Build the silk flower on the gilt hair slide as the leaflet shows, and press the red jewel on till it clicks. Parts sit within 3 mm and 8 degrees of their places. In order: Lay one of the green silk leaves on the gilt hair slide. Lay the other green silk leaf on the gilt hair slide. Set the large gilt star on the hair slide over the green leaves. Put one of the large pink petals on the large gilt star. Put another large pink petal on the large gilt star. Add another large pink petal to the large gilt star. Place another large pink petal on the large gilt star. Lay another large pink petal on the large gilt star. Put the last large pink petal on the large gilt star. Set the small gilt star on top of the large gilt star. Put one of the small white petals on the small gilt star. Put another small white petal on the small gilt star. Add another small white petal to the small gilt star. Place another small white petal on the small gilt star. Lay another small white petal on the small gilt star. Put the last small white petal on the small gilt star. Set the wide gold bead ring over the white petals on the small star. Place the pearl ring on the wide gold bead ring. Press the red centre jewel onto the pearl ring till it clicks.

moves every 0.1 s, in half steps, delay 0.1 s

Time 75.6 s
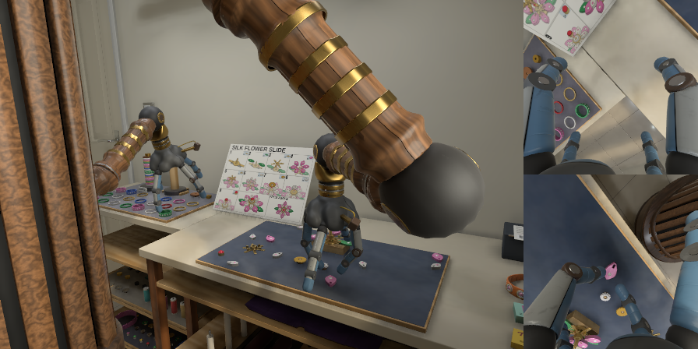C512 R539600455500600500412500548031t500474679i646500657m500525678r354500658e548525351 L422579566518594529584500445195t500610679i610500679m500390679r390500679e380554455

hold
R499514498500504500500t500498499m500502500
R499528498500506500500m500503500
R497528499t500498500
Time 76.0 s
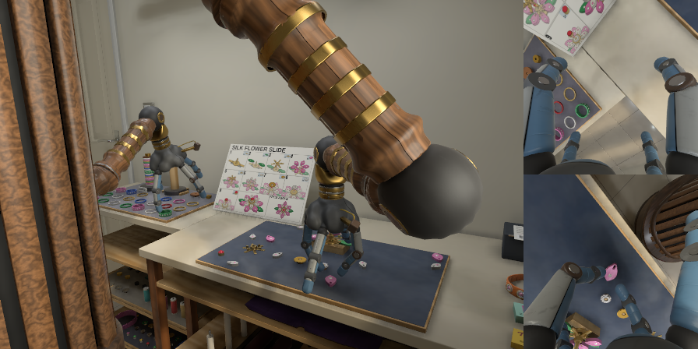C512 R539604455499600500414500550034t500473679i646500657m500527678r354500658e547526351 L422579566518594529584500445195t500610679i610500679m500390679r390500679e380554455

R497522499
R498512501
R497506499
hold
